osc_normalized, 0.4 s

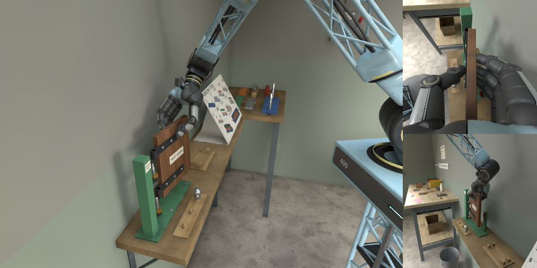R 650 -276 277, 40 61 -68, 83 -55 0, 16, tips 0 -20 175, 30 19 178, 0 19 178, -30 19 178. Camera 633 537 668, -8 -89 -45, -99 10 -1

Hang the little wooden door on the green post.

[0.009, 0.027, 0.001, -0.002, -0.001, -0.004, 0.98, 0.000, 0.000, 0.000, 0.000, 0.000, 0.000, 0.000, 0.000, 0.000, 0.000, 0.000, 0.000]
